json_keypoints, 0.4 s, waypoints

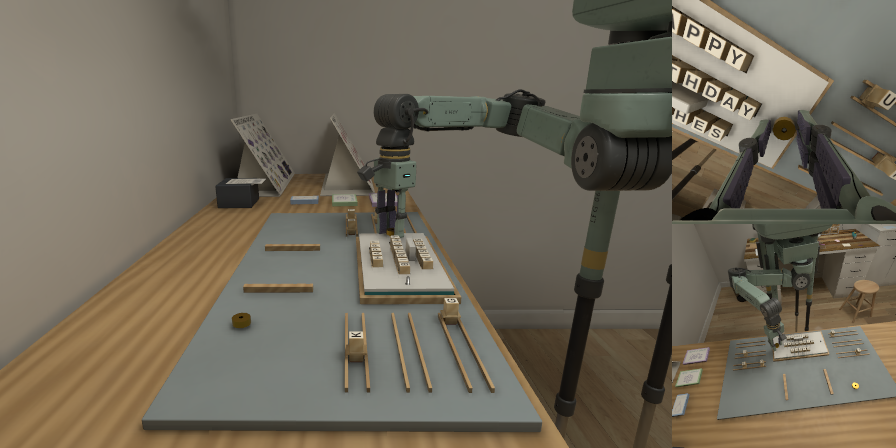R 524 -254 59, 0 0 -100, 29 -96 0, 34. Base. Camera 811 582 340, -18 -94 -30, -98 19 -2
{"arm": {"points": [523.3, -254.5, 179.0, 515.8, -228.2, 59.1, 531.6, -279.6, 58.9]}, "base": [0.0, 0.0, 0.000]}

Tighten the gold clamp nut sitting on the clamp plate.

{"arm": {"points": [523.5, -254.0, 178.9, 498.6, -244.6, 58.8, 549.1, -263.2, 58.9]}, "base": [-0.2, 0.1, 0.000]}
